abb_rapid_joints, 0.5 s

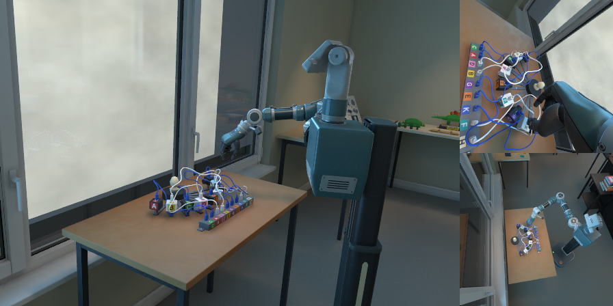R joints 71 108 -79 107 101 -43 -32, 404 -501 216, 8 -19 -98, 91 41 -1, 14, tips 15 26 124, 15 68 125, 6 43 74, -10 40 66, -22 39 60. Torso joints 731. Base. Camera 281 1247 714, 6 -96 -26, -99 -8 7
MoveAbsJ [70.9,107.5,-79.5,107.4,100.5,-43.3,-31.6], vmax, fine, tool0;
g_MoveTo 14.2;
Set_thumb [14.8,26.1,124.3];
Set_index [15.2,67.5,125.4];
Set_middle [6.4,43.1,74.1];
Set_ring [-10.2,40.4,66.3];
Set_little [-21.7,38.9,59.6];
Set_torso [730.8];
Set_base [0.0,0.0,0.0];

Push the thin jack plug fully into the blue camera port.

MoveAbsJ [66.8,97.0,-73.6,95.7,75.7,-47.4,6.8], vmax, fine, tool0;
g_MoveTo 14.4;
Set_thumb [14.6,26.2,124.3];
Set_index [15.2,67.1,125.4];
Set_middle [6.3,43.4,73.7];
Set_ring [-10.5,40.4,65.6];
Set_little [-21.4,38.8,59.7];
Set_base [0.0,-0.1,0.0];
